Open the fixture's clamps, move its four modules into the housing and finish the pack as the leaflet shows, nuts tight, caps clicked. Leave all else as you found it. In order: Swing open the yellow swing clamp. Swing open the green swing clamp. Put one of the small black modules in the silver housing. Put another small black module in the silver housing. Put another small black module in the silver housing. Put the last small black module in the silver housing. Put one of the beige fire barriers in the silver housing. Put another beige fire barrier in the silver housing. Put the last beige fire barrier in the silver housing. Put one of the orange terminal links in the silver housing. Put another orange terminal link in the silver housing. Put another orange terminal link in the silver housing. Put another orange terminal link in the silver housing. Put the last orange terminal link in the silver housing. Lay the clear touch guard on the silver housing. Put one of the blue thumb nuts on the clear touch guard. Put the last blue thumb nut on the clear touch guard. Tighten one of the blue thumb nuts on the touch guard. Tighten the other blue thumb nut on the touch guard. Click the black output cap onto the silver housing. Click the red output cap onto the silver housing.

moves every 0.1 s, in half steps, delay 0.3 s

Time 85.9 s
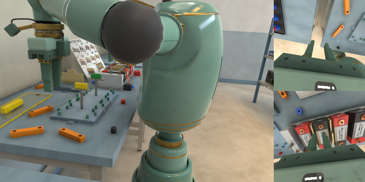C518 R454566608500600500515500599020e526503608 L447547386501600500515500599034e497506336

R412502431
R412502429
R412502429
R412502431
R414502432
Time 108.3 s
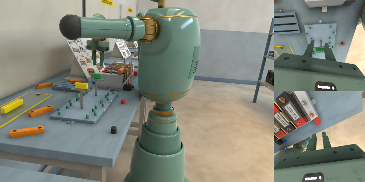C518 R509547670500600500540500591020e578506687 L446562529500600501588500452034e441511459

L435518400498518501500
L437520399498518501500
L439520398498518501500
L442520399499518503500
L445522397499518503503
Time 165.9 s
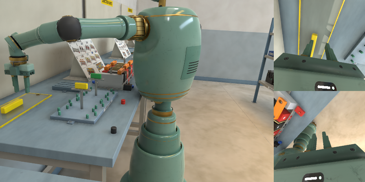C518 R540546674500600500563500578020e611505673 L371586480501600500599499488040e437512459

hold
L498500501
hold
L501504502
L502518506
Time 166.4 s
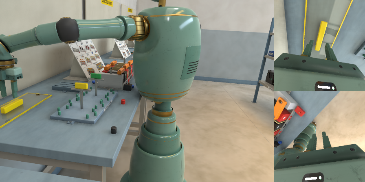C518 R540547674500600500563500578020e611505673 L366587473500600500599500487040e435513461

L503532510497502500500
L502536509
L502536506
L501532502
L502528499
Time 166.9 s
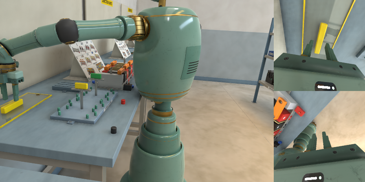C518 R540547674500600500563500578020e611505673 L367593474500600499599500486040e434514463

L502520499
L500510500
hold
hold
L500498500500500500470
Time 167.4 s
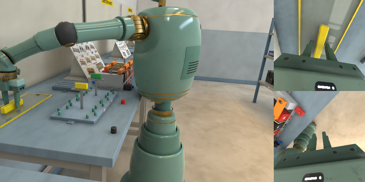C518 R540547674500600500563500578020e611505673 L367600475500600499599500486040e433517465

hold
hold
hold
hold
hold
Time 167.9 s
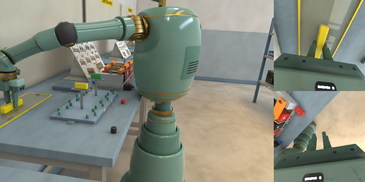C518 R540547674500600500563500578020e611505673 L367600475501600499599499486021e433517465

L503476500501500502500
L506448501504500502500
L513420507
L525404521
L548416546
L570438570
L581454581
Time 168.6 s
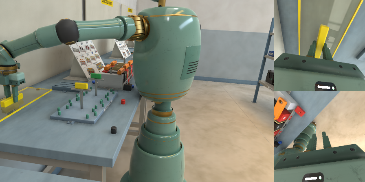C518 R540546674500600500563500578020e611505673 L369588476499600500599501486021e438511458

L584458584
L585462585
L584464587
L582466591
L579468593
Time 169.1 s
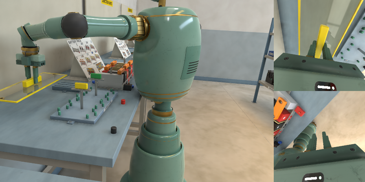C518 R540547674500600500563500578020e611505673 L391572498499600500599501487021e446507451

L575470596
L572472598
L571474602
L569476604502504499500e441504564
L569478604e439500578
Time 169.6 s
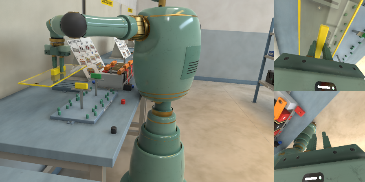C518 R540546674500600500563500578020e611505673 L410565520499600500599501487021e440508456

L567478605502502499500
L566480606
L563480606
L566480606502502499500
L566478606
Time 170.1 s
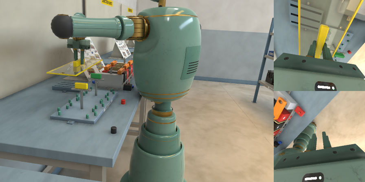C518 R540547674500600500563500578020e611505673 L428559548499600500599501486021e424509479

L566478606502502499500
L566480606
L566480603
L566480603
L566478606
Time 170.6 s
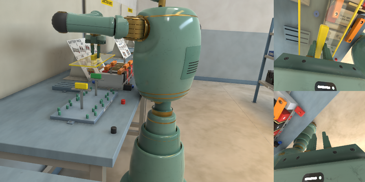C518 R540547674500600500563500578020e611505673 L445555577499600499599501485021e417504515

L566478606e538486613
L565482605502502499500
L562490599
L552516579
L535544556
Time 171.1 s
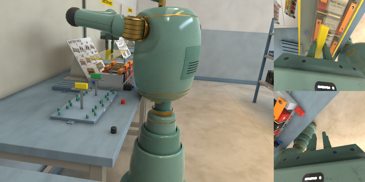C518 R540547674500600500563500578020e611505673 L462550606499600499599500485021e426499548

L518558529
L508554509e504550507
L503530500e499534498
Le499510498
hold
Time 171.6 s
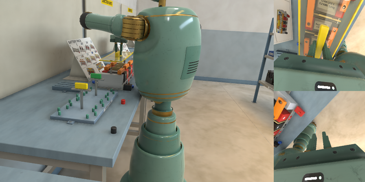C518 R540547674500600500563500578020e611505673 L472561622500600500599500484021e434507560

hold
L499498498
L499502498
L499506498500502500500
L500508500498502501500
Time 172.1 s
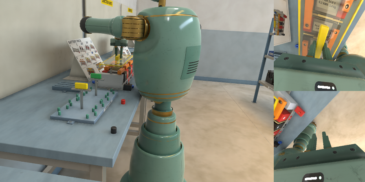C518 R540547674500600500563500578020e611505673 L472563622500600500599500484021e433509560

L502508499
L502508499
L500508497
L500508500
L500512500
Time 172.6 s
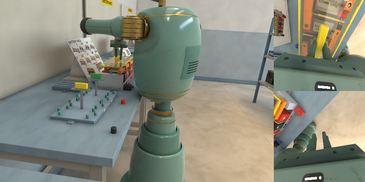C518 R540547674500600500563500578020e611505673 L472566622499600499599500484021e434510561

L500496500
hold
hold
L502498496
hold
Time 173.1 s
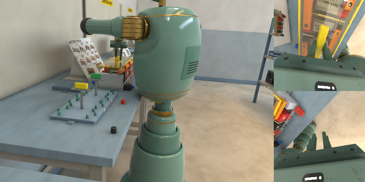C518 R540547674500600500563500578020e611505673 L472566622499600499599500484021e434510561

hold
hold
L500500500
hold
L500502500
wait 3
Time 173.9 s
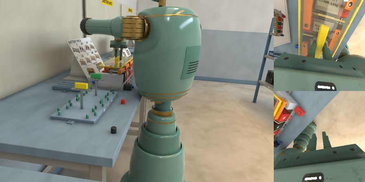C518 R540546674500600500563500578020e611505673 L472566622499600499599500484021e434510561

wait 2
L501504502
L503502500
L503502497
L502502496
L499502496
hold
L500500500502500499500
hold
L500500500
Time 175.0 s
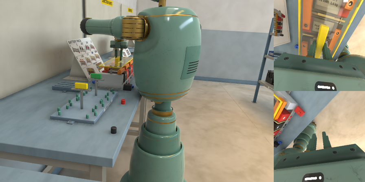C518 R540547674500600500563500578020e611505673 L472566621499600498599500483021e434510561

L500502500
L500502500506500501500
L501502502507500499500
hold
L500502500506500498500
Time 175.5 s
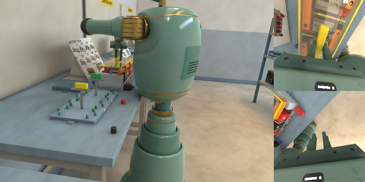C518 R540547674500600500563500578020e611505673 L472567621499600498599500483021e434511561

hold
L501502502
hold
L500502500
L500504500
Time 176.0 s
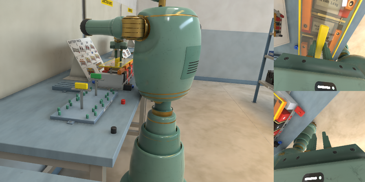C518 R540547674500600500563500578020e611505673 L472567622500600499599499483021e434512561

hold
L500502500
hold
hold
L500496500500500500500
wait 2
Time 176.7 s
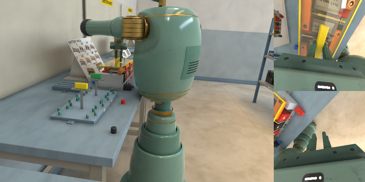C518 R540547674500600500563500578020e611505673 L472568622501600499599499483021e434512561

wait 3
L502496499
L502494499500498500500
L502496499
hold
L502500499503498500500
L500502497
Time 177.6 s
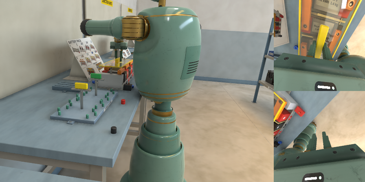C518 R540547674500600500563500578020e611505673 L472568622501600499599499484021e434512561

L499504498503500500500
L499506498504500499500
L499506498
L500506497502498499500
hold
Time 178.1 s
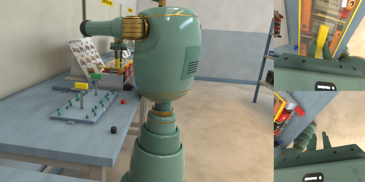C518 R540547674500600500563500578020e611505673 L473570622501600502599499484021e433514559

hold
L500496500500500500500
hold
hold
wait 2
L499500498500500500515
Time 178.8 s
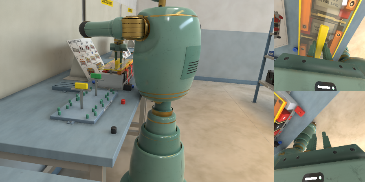C518 R540547674500600500563500578020e611505673 L473570622501600503599500484021e433515559

hold
hold
hold
L502490499
L502474499
L495460497499506498500
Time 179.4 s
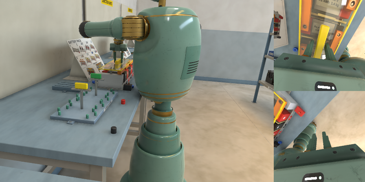C518 R540547674500600500563500578020e611505673 L472570622501600503599500484036e432515559

L480456491497520500500
L460468486498536501500
L440490480500554500500
L429510473498566501503
L425518471500570503500e479544458
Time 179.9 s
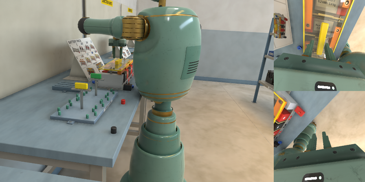C518 R540547674500600500563500578020e611505673 L468561620501600502595499469036e430510556

L426520470500570503500e482548455
L429522467498570501500
L436524462500570503503
L445526457500566503500
L456524456500560503500
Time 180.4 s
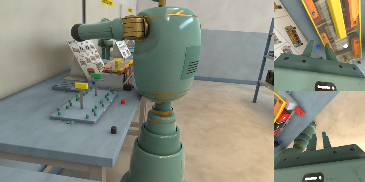C518 R540547674500600500563500578020e611505673 L448566612502600500556499417039e424521544

L471520462500546503500
L481522464500538503503
L484530459500540503500e501538460
L486544457498538501500e507550458
L489564468500528500500
